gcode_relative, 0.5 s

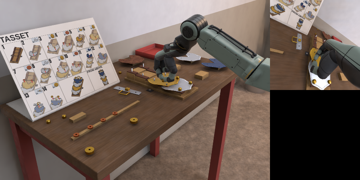R 567 77 855, 0 1 -100, 98 -19 0, 0, tips 23 41 129, 24 67 132, 8 54 76, -13 51 67. Base. Camera -92 782 1277, 69 -58 -43, -65 -76 -1

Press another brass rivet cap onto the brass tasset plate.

G91 G1 X-0.7 Y-14.0 Z-7.8 A0.0 B0.0 C0.0 S0.0
M100 (thumb) -0.9 -4.7 2.5
M100 (index) -0.1 4.8 2.7
